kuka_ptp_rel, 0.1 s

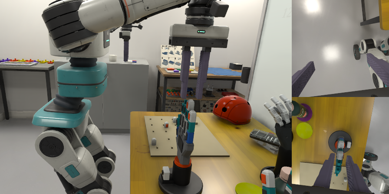R joints 107 75 -86 92 -84 111 -71, 416 -468 290, 0 0 -100, -100 2 0, 28. L joints 108 101 -74 139 -65 114 -138, 220 380 275, 0 0 -100, 0 -100 0, 128. Torso joints 326. Base. Camera 265 -973 432, 7 95 -29, 100 -5 5

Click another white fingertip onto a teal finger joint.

R: PTP_REL {A1 0.16, A2 -0.42, A3 0.57, A4 2.44, A5 1.30, A6 0.35, A7 9.09}
